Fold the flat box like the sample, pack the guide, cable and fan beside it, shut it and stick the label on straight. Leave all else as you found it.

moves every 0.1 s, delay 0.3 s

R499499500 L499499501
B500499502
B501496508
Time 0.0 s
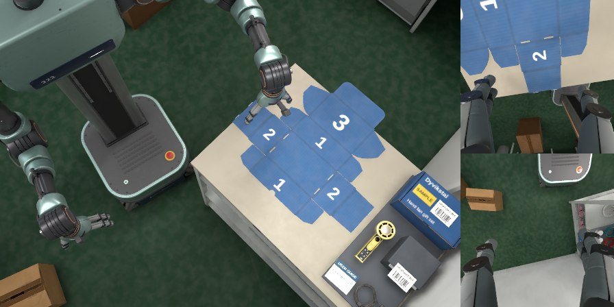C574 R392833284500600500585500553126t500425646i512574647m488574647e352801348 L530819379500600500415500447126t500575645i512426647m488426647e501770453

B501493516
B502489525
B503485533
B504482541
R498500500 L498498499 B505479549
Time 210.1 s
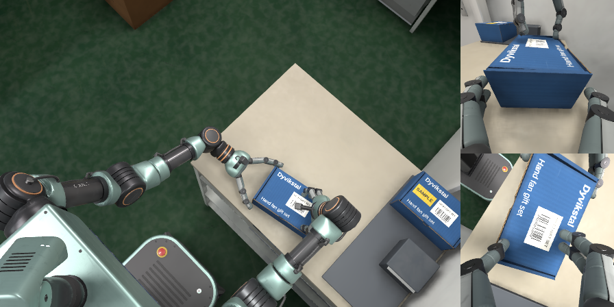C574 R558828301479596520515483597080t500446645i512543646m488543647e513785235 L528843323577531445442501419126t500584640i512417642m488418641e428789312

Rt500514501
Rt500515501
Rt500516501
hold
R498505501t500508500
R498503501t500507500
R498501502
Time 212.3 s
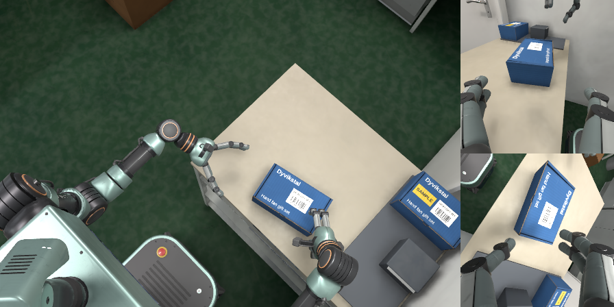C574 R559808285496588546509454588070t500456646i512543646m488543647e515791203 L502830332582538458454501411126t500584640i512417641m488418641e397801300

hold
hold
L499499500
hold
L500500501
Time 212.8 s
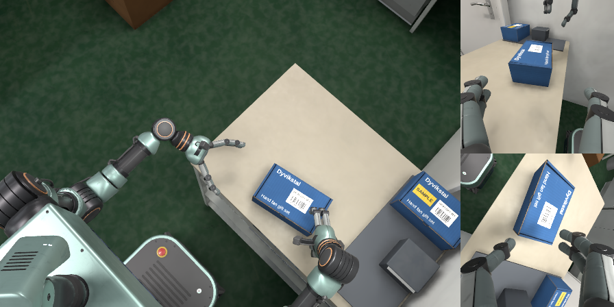C574 R559808285495589546510454588070t500456646i512543646m488543647e515791203 L500826333583538459456500410126t500584640i512417641m488418641e395801300

R499499500
hold
hold
hold
hold
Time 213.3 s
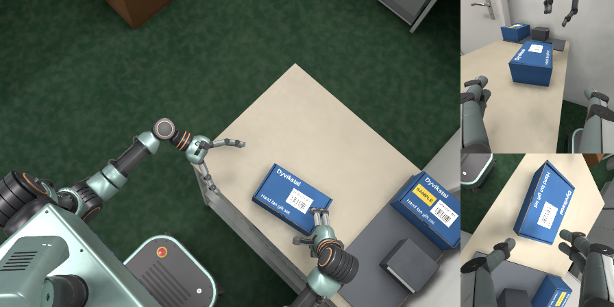C574 R559808285496589546510455589070t500456646i512543646m488543647e515791204 L500826334583537459456500410126t500584640i512417641m488418641e395801300

hold
hold
hold
hold
hold
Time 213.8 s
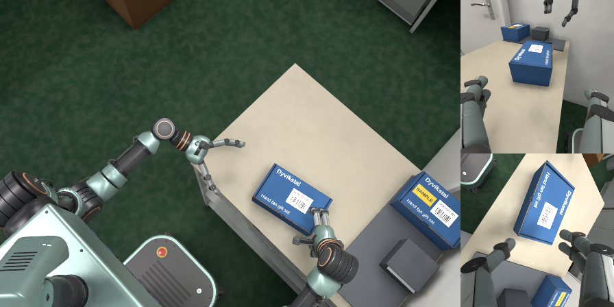C574 R559808285496589546510454589070t500456646i512543646m488543647e515791204 L500826334583537459456501410126t500584640i512417641m488418641e395801300

hold
hold
hold
hold
hold
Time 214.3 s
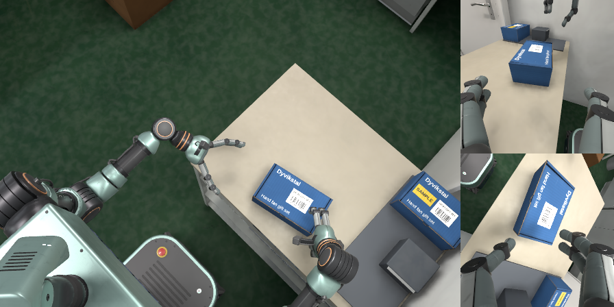C574 R559808285496589546510454589070t500456646i512543646m488543647e515791204 L500826334583537459456501410126t500584640i512417641m488418641e395801300

done
